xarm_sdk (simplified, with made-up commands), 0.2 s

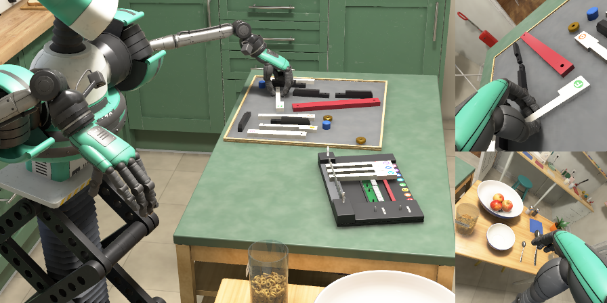R 402 -332 269, 1 0 -100, 100 1 1, 96, tips 15 -12 123, 21 106 124, 4 106 125, -13 107 122, -28 104 102. L 228 711 22, 0 0 -100, -91 -41 0, 12, tips 15 -34 125, 23 -61 125, 6 -60 126, -10 -40 66, -22 -40 59. Base. Camera 1086 -1215 915, -42 78 -46, 89 45 -4
right.set_servo_cartesian([402.3, -331.5, 269.3, 179.7, -0.1, 90.5])
right.set_gripper_position(850)
right.move_thumb(15.0, -12.1, 123.1)
right.move_index(21.1, 105.7, 124.2)
right.move_middle(4.0, 106.3, 125.3)
right.move_ring(-12.5, 106.7, 121.6)
right.move_little(-28.1, 104.4, 102.2)
left.set_servo_cartesian([228.0, 710.8, 21.9, -180.0, 0.2, -66.0])
left.set_gripper_position(103)
left.move_thumb(15.1, -33.7, 124.7)
left.move_index(23.5, -60.8, 125.4)
left.move_middle(6.3, -59.9, 125.7)
left.move_ring(-9.9, -39.8, 65.9)
left.move_little(-21.7, -39.6, 59.1)
base.move(0.0, 0.0, 0.0)

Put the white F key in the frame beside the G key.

right.set_servo_cartesian([402.5, -331.7, 269.2, 179.7, -0.1, 90.5])
right.move_thumb(14.9, -12.0, 123.1)
left.set_gripper_position(0)
left.move_thumb(15.0, -36.1, 124.2)
left.move_index(23.5, -55.8, 125.4)
left.move_middle(6.3, -56.4, 125.8)
left.move_little(-21.5, -39.6, 59.1)
base.move(0.0, -0.1, 0.0)
